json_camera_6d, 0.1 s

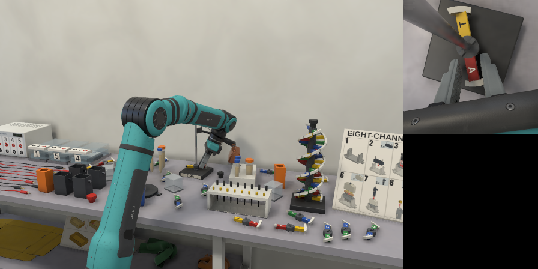R 1 135 1655, -45 87 20, -4 -25 97, 26. Base. Camera 590, -1 -97 -25
{"arm": {"position": [0.001, 0.135, 1.655], "rotation": [-0.890, -0.430, -0.148, -0.041, -0.249, 0.968], "gripper": 0.026}, "base": [0.000, 0.000, 0.000]}

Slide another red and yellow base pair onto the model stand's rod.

{"arm": {"position": [0.001, 0.130, 1.653], "rotation": [-0.890, -0.430, -0.148, -0.041, -0.249, 0.968], "gripper": 0.026}, "base": [0.000, 0.000, 0.000]}
